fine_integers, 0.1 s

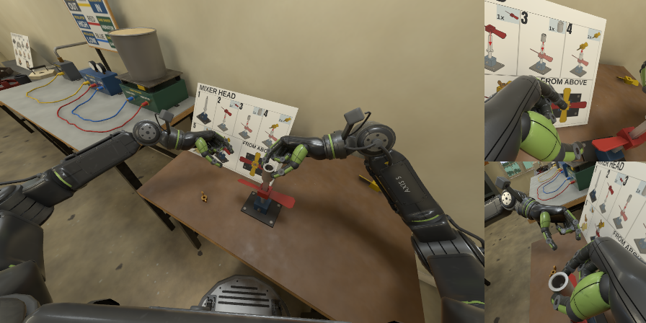R 375 -51 212, -47 67 -57, 83 56 -2, 13, tips 15 28 124, 16 67 125, 6 45 62, -10 43 56, -22 42 50. L 462 82 162, -35 -74 -58, -90 43 0, 34, tips 15 -13 124, 15 -80 126, 6 -44 74, -10 -40 66, -21 -39 59. Base. Camera 102 5 528, 68 4 -73, 6 -100 0
37456,-5146,21238,-10525,-19676,-5239,1324,1510,2752,12414,1576,6659,12520,635,4494,6224,-988,4330,5560,-2196,4161,5041,46161,8167,16194,12066,-19081,6295,3359,1516,-1346,12447,1512,-8044,12552,627,-4366,7408,-1017,-4018,6560,-2120,-3944,5917,0,0,0

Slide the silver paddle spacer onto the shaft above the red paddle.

37461,-5115,19287,-10528,-19685,-5237,0,1648,3857,12164,1673,5646,12269,635,4496,6215,-1002,4268,5587,-2158,4164,5033,46157,8152,16198,12069,-19085,6289,3369,1524,-1292,12440,1517,-8092,12549,630,-4354,7334,-1024,-4008,6550,-2088,-3949,5924,23,12,5
